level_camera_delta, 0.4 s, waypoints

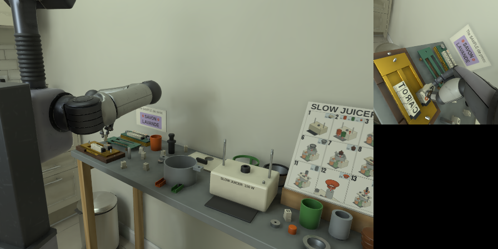R -378 400 1178, -6 99 -14, 41 15 90, 6, tips 13 26 104, 13 52 105, 6 38 53, -8 36 47. Base. Camera 1331, 1 28 96, 100 -2 0

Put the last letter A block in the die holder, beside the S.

R492528510498527501494t501514496i502485495m500500500r500500500 B500500500
